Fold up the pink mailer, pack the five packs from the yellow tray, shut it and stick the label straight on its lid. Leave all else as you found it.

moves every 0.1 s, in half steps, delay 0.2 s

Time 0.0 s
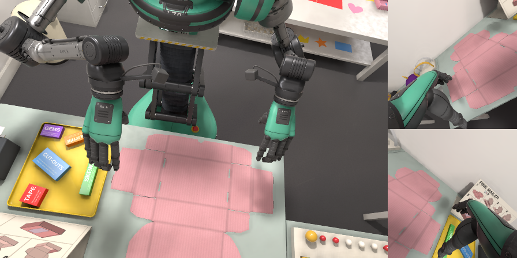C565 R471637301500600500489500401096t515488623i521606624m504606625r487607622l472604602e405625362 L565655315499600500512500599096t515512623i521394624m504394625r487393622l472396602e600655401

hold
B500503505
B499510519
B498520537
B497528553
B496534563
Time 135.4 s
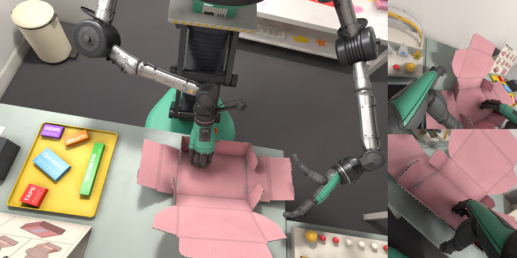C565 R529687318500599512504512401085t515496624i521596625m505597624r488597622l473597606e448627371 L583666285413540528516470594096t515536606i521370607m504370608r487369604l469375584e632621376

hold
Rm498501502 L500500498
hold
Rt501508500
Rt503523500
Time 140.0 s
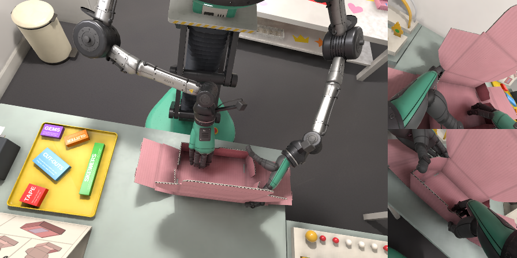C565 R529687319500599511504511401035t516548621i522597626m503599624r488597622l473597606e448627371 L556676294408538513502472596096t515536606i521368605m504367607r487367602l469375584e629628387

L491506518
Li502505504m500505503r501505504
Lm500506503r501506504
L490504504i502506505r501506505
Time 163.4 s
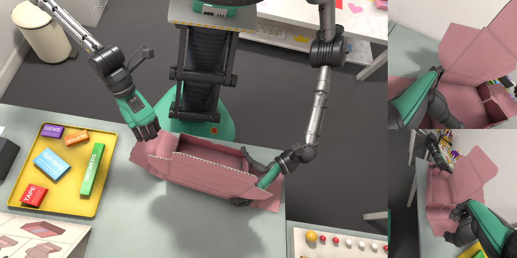C565 R482662326503600499569497428034t515522625i521571625m504572625r488573622l473574609e405593398 L550680295411538527523484596096t519537606i523373609m504370608r486372607l467384594e620633382

R426512504491464486500
R434516503491466484500
R452520500489470481500
R472528497489476479500
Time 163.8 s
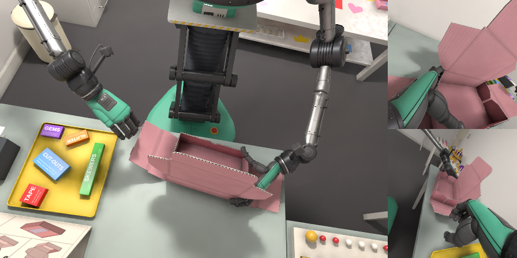C565 R466664327513599494584486448035t515522625i521572625m504572625r488573622l473574609e402585406 L550680295411538527523484596096t519537606i523373609m504370608r486372607l467384594e620633382

R490536495489482475500
R498542494489484473500
R500542494489486473500e513542481
R500542494491488472500e517548477
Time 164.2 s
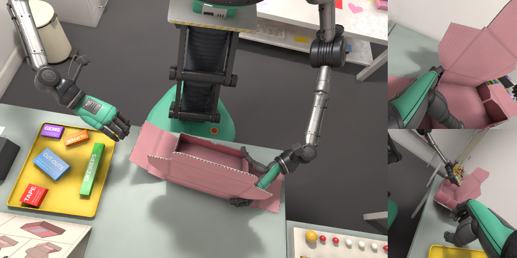C565 R462670326530595489588468463035t515522625i521572625m504572625r488572622l473574609e403588406 L550680295412538527523484596096t519537606i523373609m504370608r486372607l467384594e620633382

R504536492491488476500e521554481
R516530493493490482500e523556489
R528512491495494488500e518540495
R539494488498498496500e510522498
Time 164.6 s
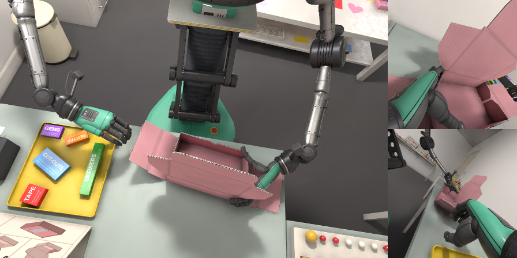C565 R463677325547587486583451474035t515522625i521572625m504572625r488572622l473574609e406599402 L550680295412538527523484596096t519537606i523373609m504370608r486372607l467384594e620633382

R545476486500500504500e502506502
R547464486502500508500e498496500
R547464486504500510500
R549470484503500512500
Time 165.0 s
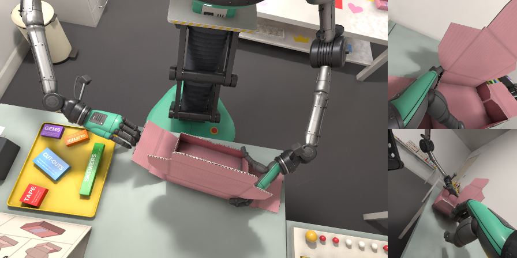C565 R471675323549586486583449476034t515522625i521572625m504572625r488572622l473574609e409604401 L550680295412538527523484596096t519537606i523373609m504370608r486372607l467384594e620633382

R551480483503500514500
R553490483503500512500
R551498485502500510500
R545502486502500510500m500501500
